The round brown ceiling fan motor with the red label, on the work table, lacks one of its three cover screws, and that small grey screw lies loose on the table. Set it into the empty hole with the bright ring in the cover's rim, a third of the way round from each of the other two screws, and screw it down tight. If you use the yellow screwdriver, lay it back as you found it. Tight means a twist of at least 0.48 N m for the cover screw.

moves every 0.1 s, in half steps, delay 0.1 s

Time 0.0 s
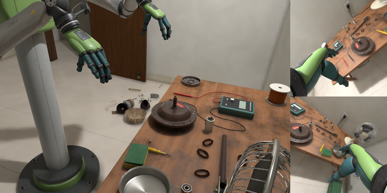C530 R466574420500600500586500449096t515488623i521606624m504606625r487607622l472604602e370565416 L516571515499600500415499552096t515512623i521394624m504394625r487393622l472396602e478558604

hold
Lm500502500
Li498500500m500519499r500511501l500502501
Li496500500m500544485r500542494l502524507
Li495500500m501555462r502563467l506554496
Lm502541456r503551448l507561468
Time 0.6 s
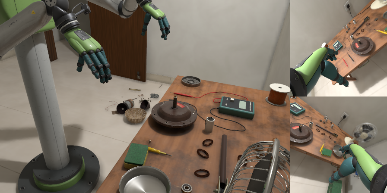C530 R466574420500600500586500449096t515488623i521606624m504606625r487607622l472604602e370565416 L516571515499600500415499552080t515512623i517394624m504439609r488438613l474423609e478558604

Li498500500m502517469r502523457l505538455
Ll501511465
Lm500501494l500500486
Li500501500m500500496r500499495l500499494
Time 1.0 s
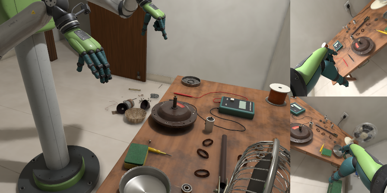C530 R466574420500600500586500449096t515488623i521606624m504606625r487607622l472604602e370565416 L516571515499600500415499552072t515512623i515395624m506456578r490461570l478462563e478558604

L496512487502506493500t500494501i500506501
L492532465507516481500t500489501i500511501
L488544451511524474500t500488501i500514501
L487548450511526472500t500487500i500514500
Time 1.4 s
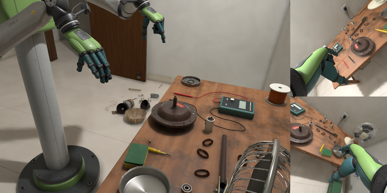C530 R466574420500600500586500449096t515488623i521606624m504606625r487607622l472604602e370565416 L515577509511599505421506561056t515502624i516406625m506456575r490460566l478461560e478560601

L486546452511524472500t500487500i500513500
L486546452511524472500t500487500i500513500
L488546451511524472500t500487500i500513500
L488548451511524472500t500489500i500510500
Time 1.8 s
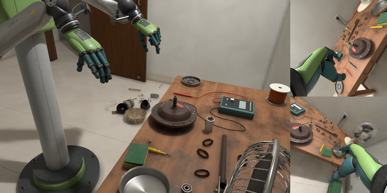C530 R466574420500600500586500449096t515488623i521606624m504606625r487607622l472604602e370565416 L513585500530595508434515574035t515488624i516421625m506456575r490460566l478461560e476564598

L489546455509524474500t500491500i500505500
L487544456509524474500t500499500i500503500m500500499l501500499
L489546455511526472500t501488498i501516497m500500497r500500498l501500498
L491546455511526472500t500498500i499501500m500501500r500501500l501500500
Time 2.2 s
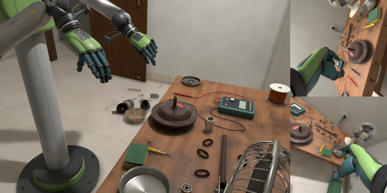C530 R466574420500600500586500449096t515488623i521606624m504606625r487607622l472604602e370565416 L511595490551586508453520586022t515480624i516429625m506456574r490460566l479461560e474568593

L492544459511524472500t500490498i500508498m500500499r500500499l500500499
L493544460511524472500t499503501i499492501m500500502r500500501l500500501
L496544459511524472500m500500501e497508482
L499542461509526474500
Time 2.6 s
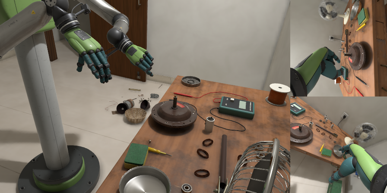C530 R466574420500600500586500449096t515488623i521606624m504606625r487607622l472604602e370565416 L510606479571571502477520595016t515475624i515432625m506456574r490460566l479461559e472573587

L502540464509524474500
L503540468511524474500
L508540469511526472500
L514538469511526472500
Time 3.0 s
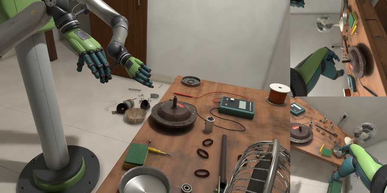C530 R466574420500600500586500449096t515488623i521606624m504606625r487607622l472604602e370565416 L512613472582557494496516599018t515476625i515429625m506457574r490460566l479461560e471574584

L519536474511524474500
L525532478511524474500
L528528483509526474500
L532522489509526472500
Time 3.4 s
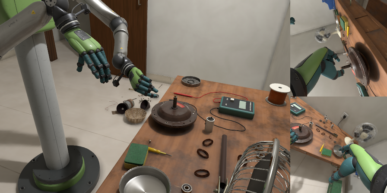C530 R466574420500600500586500449096t515488623i521606624m504606625r487607622l472604602e370565416 L517620466590538480519505598019t515476625i515429625m506457574r490460566l479461560e470575579

L533520492506518479500
L531518493504508493500
L531514491
L533510490
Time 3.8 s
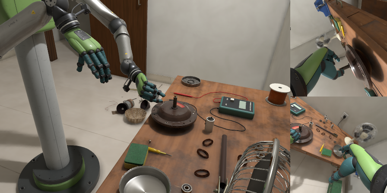C530 R466574420500600500586500449096t515488623i521606624m504606625r487607622l472604602e370565416 L523623464591531474528499596019t515476625i515429625m506457574r490460566l479461560e469576578

L529512492e498502478
L525512493e496502480
L518508497e496504487
L506504498e498502494
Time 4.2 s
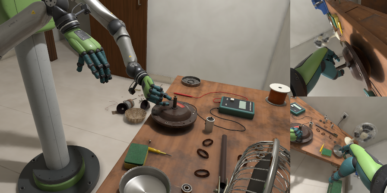C530 R466574420500600500586500449096t515488623i521606624m504606625r487607622l472604602e370565416 L530626462591531474528500596019t515476625i515429625m506457574r490460566l479461560e469577573

hold
hold
L524500491
L543500483t500496500i500501500
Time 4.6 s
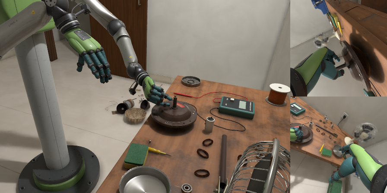C530 R466574420500600500586500449096t515488623i521606624m504606625r487607622l472604602e370565416 L531626462591531473528500596019t515476625i515429625m506457574r490460566l479461560e468577572

L532500487t500494500i500504500
Lt500494500
Lt500495500i500504500
Lt500495500i500504500
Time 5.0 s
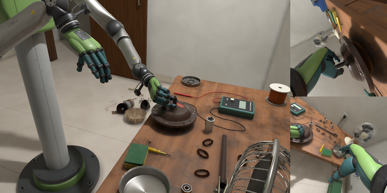C530 R466574420500600500586500449096t515488623i521606624m504606625r487607622l472604602e370565416 L536626459591531474528500596011t515471625i515433625m506457574r490460566l479461560e467578567

Lt500495500i500504500
Lt500495500i500504500
Lt500495500i500504500
Lt500500499i500504500
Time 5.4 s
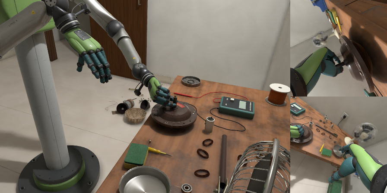C530 R466574420500600500586500449096t515488623i521606624m504606625r487607622l472604602e370565416 L536626459591531474528500596004t515466625i515437625m506457574r490460566l479461560e467578567

Lt500501499i500504500
Lt501492498i501505499
Lt502479493i503515494m500500497r500500497l500500498
L500500500t504469487i505525488l501500497
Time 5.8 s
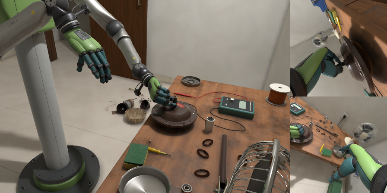C530 R466574420500600500586500449096t515488623i521606624m504606625r487607622l472604602e370565416 L536626459591531474528500596002t515466624i516440625m506457574r490460566l479461560e467578567

Lt504468485i505528486m500500497r500500497
L498500499498500501500m500500497r500500497l501499497
Lm500500497r500500497
L498500499500500500500t504470486i505527487m500500497r500500497l500500498
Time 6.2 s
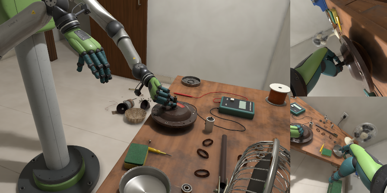C530 R466574420500600500586500449096t515488623i521606624m504606625r487607622l472604602e370565416 L536626460591531474528501596000t515463624i516440625m506456570r490460562l479460555e467578567

Lm500500497r500500497l500500498
hold
Lm500500497r500499497l500499498
hold
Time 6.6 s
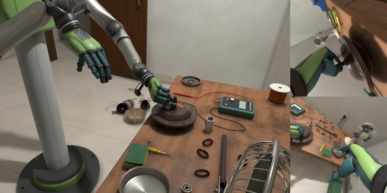C530 R466574420500600500586500449096t515488623i521606624m504606625r487607622l472604602e370565416 L536626460591531474528500596000t515463624i516440625m507456567r490460559l479460553e467578567

L496500499m500500497l500499498
L484500503
L473500506m500499498r500499499l500499499
L462500507
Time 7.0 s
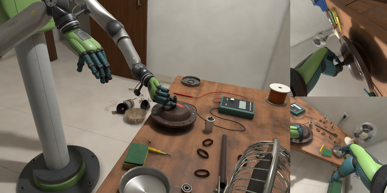C530 R466574420500600500586500449096t515488623i521606624m504606625r487607622l472604602e370565416 L535626460592531474527500596000t515463624i516440625m507456564r490459557l478459551e467578568

L459500508
L460500507r499498499
L462500507
L460500507
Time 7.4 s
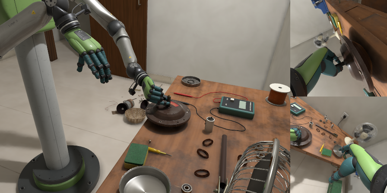C530 R466574420500600500586500449096t515488623i521606624m504606625r487607622l472604602e370565416 L529626462592531474527500596001t515463624i516440625m507455563r490457556l478458551e468578572

L460500507
L460500507
L462500507e501500516
L473500506e501498512
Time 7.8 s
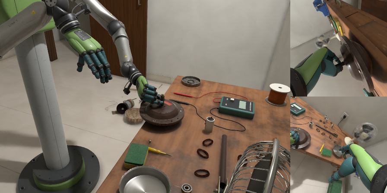C530 R466574420500600500586500449096t515488623i521606624m504606625r487607622l472604602e370565416 L522626464592531474527500596001t515463624i516440625m507455563r490457556l478458551e467579576

Le500500506
hold
hold
L500500500500500500500
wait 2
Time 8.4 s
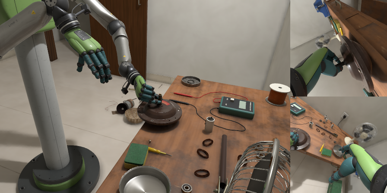C530 R466574420500600500586500449096t515488623i521606624m504606625r487607622l472604602e370565416 L521626464592531474527500596000t515463624i516440625m507455563r490457556l478458551e467579577

hold
L500500500
Lt503471487i505529486
hold
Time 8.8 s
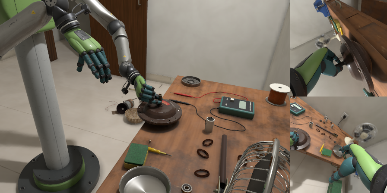C530 R466574420500600500586500449096t515488623i521606624m504606625r487607622l472604602e370565416 L521626464592531474527500596000t515463624i516440625m507455563r490457556l478458551e468579577

hold
L494502502t502479492i503521491
L490502501500502500500t500494498i500506498
Lt499500500i499500500
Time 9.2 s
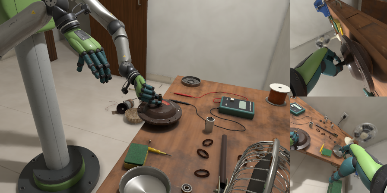C530 R466574420500600500586500449096t515488623i521606624m504606625r487607622l472604602e370565416 L521626464592530474527500596001t516464624i520440625m507455563r490457556l478458551e467579577

L488504501t499501500i498499500
L467500508t500501500i499498500
L450500515t500501499i499497499
L464500513t500508500i499493500m500501503r500502502l500501502
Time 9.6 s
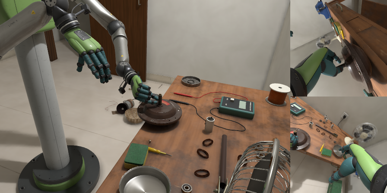C530 R466574420500600500586500449096t515488623i521606624m504606625r487607622l472604602e370565416 L515626465591531473528500596004t515465625i517438625m507455563r490457556l478458551e467579579

L487500504t500510500i499492500m500501507r500501504l501502503
Li499495500m500502507r500502507l501502506
Lm500500506l500501503
L497496503500498500500t500502500i499500500m500500505r500500504l500500502
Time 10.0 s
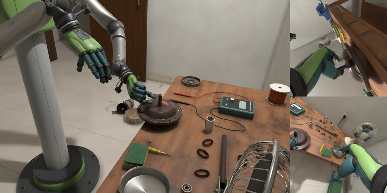C530 R466574420500600500586500449096t515488623i521606624m504606625r487607622l472604602e370565416 L512626466591531473528500596016t515475624i516430625m507457570r490459561l478460556e466580581

L478472517500492500500r500500502l500500502
L462446534500484500500r500500502
L480434547500480500500e516480539
L510430555500480500500r500500502l501500501e520472540
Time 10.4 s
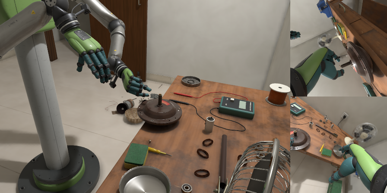C530 R466574420500600500586500449096t515488623i521606624m504606625r487607622l472604602e370565416 L507618471593531480520500598017t515476624i515430625m507457574r490459565l478460558e467579585

L529430558500480500500r500501501l501500501e520470540
L538434558500478500500e518470534
L542446552500478500500l500500501
L548452549500480500500
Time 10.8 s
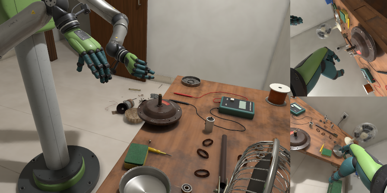C530 R466574420500600500586500449096t515488623i521606624m504606625r487607622l472604602e370565416 L514604484595531495505500600018t515476624i515430625m507457574r490460566l479461559e471573594

L551464546500480500500
L554474541500480500500
L554484534502480499500
L555488530502480499500
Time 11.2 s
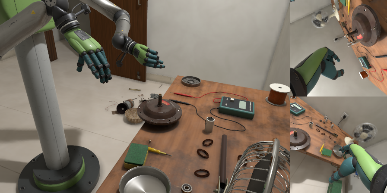C530 R466574420500600500586500449096t515488623i521606624m504606625r487607622l472604602e370565416 L525597495594531509490500600018t515476624i515430625m507457574r490460566l478461559e473569598

L547494526500488500500
L540494522e508484512
L525498516e507486510
hold
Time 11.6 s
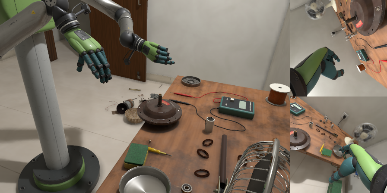C530 R466574420500600500586500449096t515488623i521606624m504606625r487607622l472604602e370565416 L535595500594531516483500598018t515476624i515430625m507457574r490460566l478461559e475566599

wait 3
Ri499500500m500493500r500499500
Ri497500500m500467494r500480501l501492504
Ri495500500m501445473r501448487l503463506
Ri495500500m502449457r502438457l507439486
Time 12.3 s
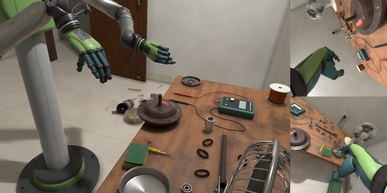C530 R466574420500600500586500449091t515488623i519606624m504584623r487594623l472599605e370565416 L535595500594531516483500599018t515476624i515430625m507457574r490460566l478461559e475565600

Rm502473461r502459447l506447460
Rm501492478r502486461l505474456
Rm500497492r501499488l500496474
Rm500499495r500500498l500500492
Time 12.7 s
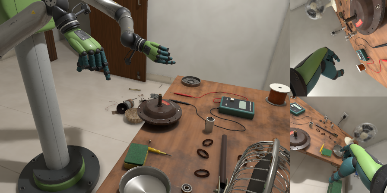C530 R466574420500600500586500449072t515488623i515605624m506544580r490540571l479538571e370565416 L535595500594531516483500599018t515476624i515430625m507457574r490460566l478461559e475565600

Ri500498501r500500497l500500495
R523516502499502498500t500506502i500488502
R559540502500504494500t500511501i500483499
R582554503502506493500t500511501i500486497
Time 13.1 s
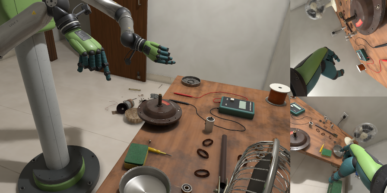C530 R468575420501600500586499449068t515489623i515601625m506543575r490540567l479539561e371565417 L535595500594531516483500599018t515476624i515430625m507457574r490460566l478461559e475565600

R587558504502508491500t500510500i500490490
R588558503501508489500t500509495i501490484
R587558504501508489500t500511489i501490487
R580560504501508489500t500512483i501490492
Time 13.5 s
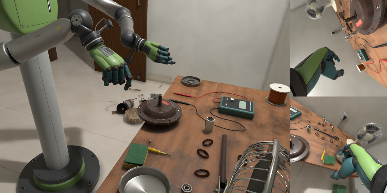C530 R489589421507600502582495444040t516506622i516579612m506543575r490540566l479539560e385568427 L535595500594531516483500599018t515476624i515430625m507457574r490460566l478461559e475566600

R574562505501508489500t500510486i501490498
R568566503500508492500t501511492i501489500
R559570503500508492500t501510497i500495500
R549574502501508489500t501511499i500496500
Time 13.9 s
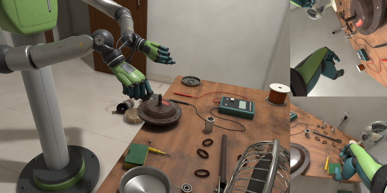C530 R503600421513599502579491440023t516518607i517568608m506543575r490540566l479539560e392569434 L535595500594531516483500599018t515476624i515430625m507457574r490460566l478461559e475565600

R538578501501508489500t500503499i501496498m500500499r500500499l500501499
R525578501501508489500t500496500i500498500r500501500
R513578500501508489500t501500500m500501500
R504574499501508489500t501503501r500500501
